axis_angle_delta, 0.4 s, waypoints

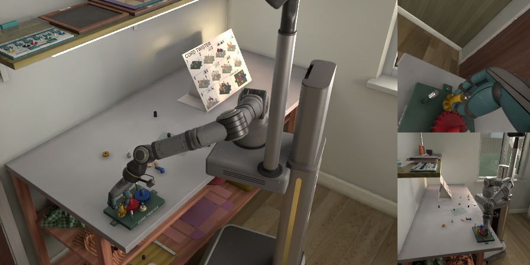R 388 442 53, -1 1 -100, 69 72 0, 10, tips 13 28 104, 21 50 105, 6 52 105. Base. Camera -271 1338 1110, 31 -76 -57, -92 -38 0

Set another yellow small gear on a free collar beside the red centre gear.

position: 0.0 0.0 0.0; gripper: 1.4; thumb: 0.0 -0.2 0.0; index: 0.0 0.2 0.0; middle: 0.0 0.2 0.0
base: 0.0 0.0 0.0
